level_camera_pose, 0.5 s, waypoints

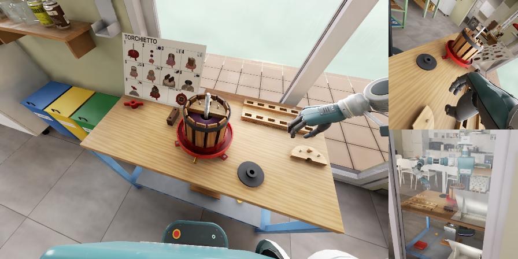R 386 455 301, -1 100 0, -98 -1 20, 31, tips 15 24 124, 24 70 126, 6 70 126, -10 40 66, -21 39 60. Base. Camera 573, 0 81 58, 100 0 0
R596614325499600500402499520031t500500500i500500500m500500500r500500500l500500500 B500500500

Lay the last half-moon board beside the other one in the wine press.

R617626320500600500400499506031i500501500r500500499
